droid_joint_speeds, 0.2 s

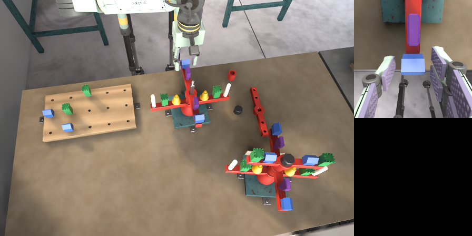R joints 49 112 -65 113 120 -103 -112, 605 90 150, 0 -1 -100, 6 -100 1, 47. Torso joints 585. Camera 1126 -23 776, -45 8 -89, 13 99 2

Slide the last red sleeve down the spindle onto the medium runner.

[-0.02, 0.17, 0.11, -0.20, 0.16, -0.10, -0.07, 0.61, -0.003]
